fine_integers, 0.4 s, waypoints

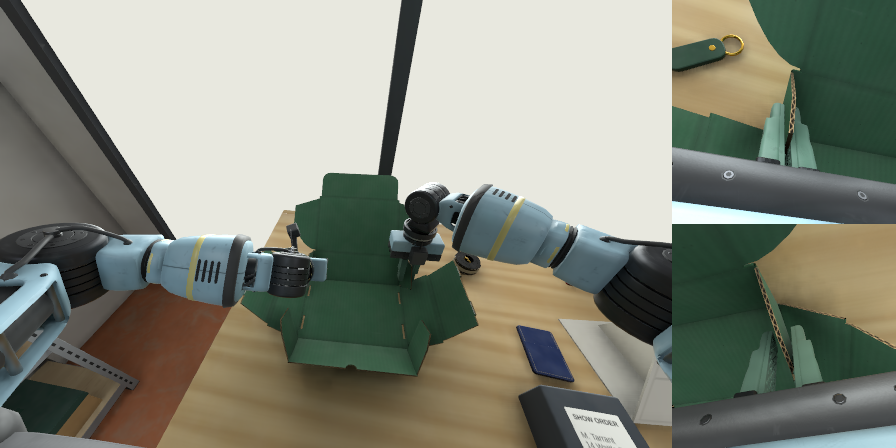R 554 -132 65, -13 3 -99, 2 -100 -3, 16. L 569 119 57, 69 1 -72, 1 -100 0, 2. Base. Head 6 41. Camera 192 9 534, 75 8 -65, 10 -99 0
55391,-13229,6464,-31067,-360,2083,1555,56934,11868,5689,-29119,-118,-11656,230,0,0,0,1032,7110

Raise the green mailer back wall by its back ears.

55409,-13239,6444,-31062,-362,2092,0,57044,11856,5648,-29046,-98,-11763,0,-10,-5,0,1032,7110
